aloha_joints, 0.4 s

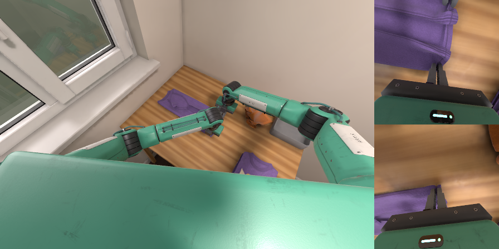R joints 60 24 -88 66 -109 71 73, 637 -157 17, -5 2 -100, -47 -88 1, 5. L joints 37 4 -70 81 30 -84 39, 508 -89 17, 14 -8 -99, -46 -89 0, 4. Torso joints 791. Base. Head 6 60. Camera 120 6 765, 50 5 -87, 10 -99 0
[0.639, 0.074, -1.221, 1.410, 0.518, -1.458, 0.674, 0.04, 1.039, 0.420, -1.538, 1.158, -1.905, 1.234, 1.270, 0.05, 0.791, 0.000, 0.000, 0.000, 0.103, 1.046]

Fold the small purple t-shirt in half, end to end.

[0.639, 0.083, -1.217, 1.403, 0.522, -1.451, 0.666, 0.06, 1.038, 0.403, -1.538, 1.133, -1.903, 1.230, 1.262, 0.06, 0.791, 0.000, 0.000, 0.000, 0.103, 1.046]
